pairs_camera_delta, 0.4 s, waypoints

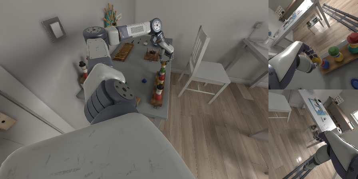R 517 -1 261, 0 67 75, 94 -25 22, 96, tips 15 -12 123, 21 106 124, 4 106 125, -13 107 122, -28 104 102. L 202 -185 678, 0 67 75, -96 -20 18, 15, tips 15 -30 124, 24 -60 126, 6 -60 125, -10 -42 56, -22 -42 51. Base. Head 71 48. Camera 1307, 0 -67 -75

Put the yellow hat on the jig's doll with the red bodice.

L: position x=+0 y=+2 z=+2 grip=-14 thumb thumb_x=+1 thumb_y=-8 thumb_z=-2 index index_x=-1 index_y=+5 index_z=-2 middle middle_x=+0 middle_y=+4 middle_z=-1 ring ring_x=+0 ring_y=+0 ring_z=+0 little little_x=+1 little_y=+1 little_z=+1 | base forward=+0 left=+0 turn_left=+0.0
